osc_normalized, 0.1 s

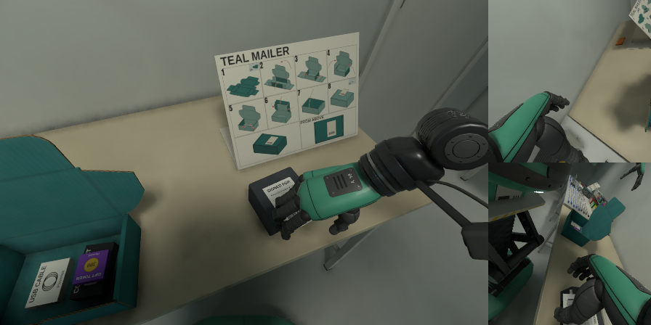R 289 -111 927, -1 2 -100, -5 100 2, 67, tips 15 5 125, 21 88 125, 4 87 125, -13 88 122, -27 87 110. L 329 658 1194, 0 0 -100, -98 17 0, 96, tips 15 12 123, 21 -105 125, 4 -106 125, -13 -107 122, -28 -103 103. Base. Head 0 42. Camera 143 0 1278, 64 0 -77, 0 -100 0

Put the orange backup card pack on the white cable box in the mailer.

[0.000, 0.000, 0.000, 0.000, 0.000, 0.000, -0.41, 0.000, 0.000, 0.000, 0.000, 0.000, 0.000, 0.000, 0.000, 0.000, 0.000, 0.000, 0.000, 0.000, 0.000, 0.000, 0.000, 0.000, 0.000, 0.000, 0.000, 0.000, -1.00, 0.000, 0.000, 0.000, 0.000, 0.000, 0.000, 0.000, 0.000, 0.000, 0.000, 0.000, 0.000, 0.000, 0.000, 0.000, -0.006, -0.024, -0.091, 0.000, 0.000]
